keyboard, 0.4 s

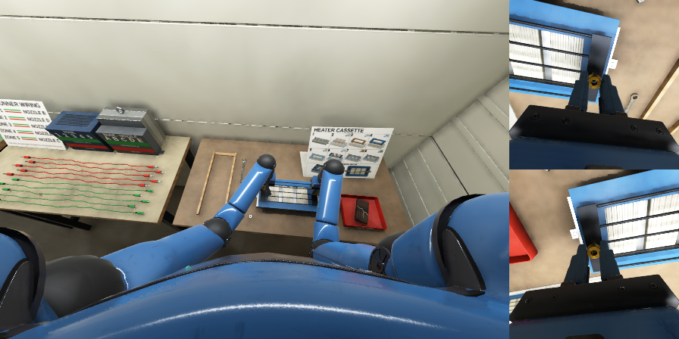R 311 789 360, 0 100 0, -100 0 9, 21. L 48 787 384, 0 100 0, -100 0 9, 21. Base. Camera 893, 0 85 53, 100 0 0

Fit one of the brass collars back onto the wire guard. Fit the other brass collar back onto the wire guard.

R> f7 x11 L> f7 s1 x11
